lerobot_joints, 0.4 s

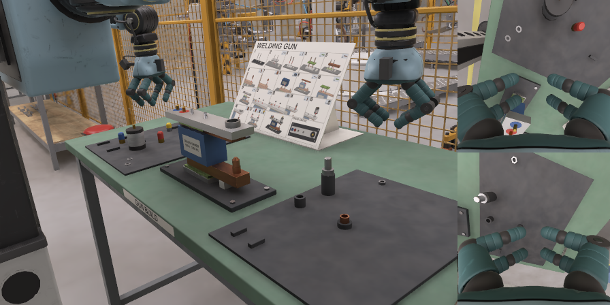R joints 89 73 -97 99 -92 82 -82, 460 -383 165, 0 0 -100, 32 -95 0, 18, tips 19 -17 109, 19 17 109, -19 17 109, -19 -17 109. L joints 84 77 -100 139 -103 80 89, 321 240 147, 0 -1 -100, 90 44 0, 36, tips 19 25 110, 19 -27 112, -19 -26 111, -19 27 112. Torso joints 804. Base. Camera -129 -778 381, 52 79 -33, 81 -58 -9
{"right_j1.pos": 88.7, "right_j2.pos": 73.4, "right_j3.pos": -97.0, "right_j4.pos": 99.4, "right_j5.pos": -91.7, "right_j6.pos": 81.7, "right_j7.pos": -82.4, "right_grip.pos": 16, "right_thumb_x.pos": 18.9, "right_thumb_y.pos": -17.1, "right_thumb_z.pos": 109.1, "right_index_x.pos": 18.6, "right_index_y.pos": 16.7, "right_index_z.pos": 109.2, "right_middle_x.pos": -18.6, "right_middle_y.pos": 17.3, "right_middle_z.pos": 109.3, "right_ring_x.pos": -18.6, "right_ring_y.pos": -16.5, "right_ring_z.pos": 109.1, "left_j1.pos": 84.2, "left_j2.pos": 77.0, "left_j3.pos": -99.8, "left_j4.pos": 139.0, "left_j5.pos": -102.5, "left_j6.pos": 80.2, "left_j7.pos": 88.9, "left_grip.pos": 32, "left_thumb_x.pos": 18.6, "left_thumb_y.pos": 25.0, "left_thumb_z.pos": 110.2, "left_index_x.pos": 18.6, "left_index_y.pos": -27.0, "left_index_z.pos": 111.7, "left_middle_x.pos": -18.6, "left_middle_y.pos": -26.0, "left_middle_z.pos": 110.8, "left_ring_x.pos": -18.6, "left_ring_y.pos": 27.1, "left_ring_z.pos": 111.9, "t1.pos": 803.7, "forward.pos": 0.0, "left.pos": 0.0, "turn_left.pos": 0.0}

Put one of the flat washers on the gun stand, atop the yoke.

{"right_j1.pos": 88.7, "right_j2.pos": 73.3, "right_j3.pos": -97.0, "right_j4.pos": 99.3, "right_j5.pos": -91.7, "right_j6.pos": 81.8, "right_j7.pos": -82.4, "right_grip.pos": 16, "right_thumb_x.pos": 18.9, "right_thumb_y.pos": -17.3, "right_thumb_z.pos": 109.2, "right_index_x.pos": 18.6, "right_index_y.pos": 16.9, "right_index_z.pos": 109.5, "right_middle_x.pos": -18.6, "right_middle_y.pos": 17.2, "right_middle_z.pos": 109.6, "right_ring_x.pos": -18.6, "right_ring_y.pos": -16.8, "right_ring_z.pos": 109.4, "left_j1.pos": 68.9, "left_j2.pos": 84.4, "left_j3.pos": -110.6, "left_j4.pos": 138.0, "left_j5.pos": -124.9, "left_j6.pos": 65.5, "left_j7.pos": 91.5, "left_grip.pos": 18, "left_thumb_x.pos": 18.6, "left_thumb_y.pos": 18.2, "left_thumb_z.pos": 109.1, "left_index_x.pos": 18.6, "left_index_y.pos": -18.9, "left_index_z.pos": 108.8, "left_middle_x.pos": -18.6, "left_middle_y.pos": -18.5, "left_middle_z.pos": 108.9, "left_ring_x.pos": -18.6, "left_ring_y.pos": 20.3, "left_ring_z.pos": 108.7, "t1.pos": 803.7, "forward.pos": 0.0, "left.pos": 0.0, "turn_left.pos": 0.0}
